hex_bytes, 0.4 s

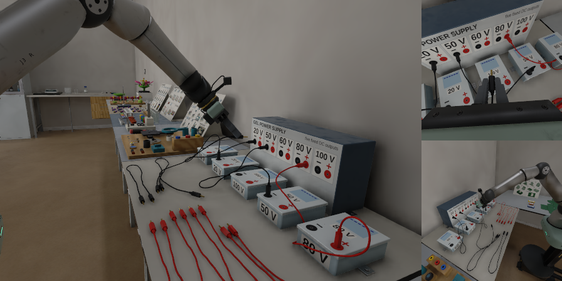R 88 179 795, 69 73 3, 6 -2 -100, 13. Base. Camera 375, 1 25 97, 100 -3 0

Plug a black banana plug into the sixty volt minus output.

98D758BC4A31810597FFC800800800
